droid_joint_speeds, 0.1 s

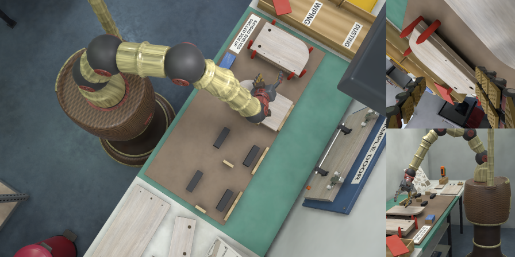R joints -18 30 39 79 -100 -51 -4, 592 406 146, -2 80 -60, -70 -44 -56, 76. Torso joints 252. Base. Camera 534 -159 1417, -9 16 -98, 87 49 0

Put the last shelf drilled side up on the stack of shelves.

[0.24, 0.02, -0.06, 0.24, 0.20, -0.26, 0.92, 0.41, 0.000, 0.000, 0.000, 0.00]
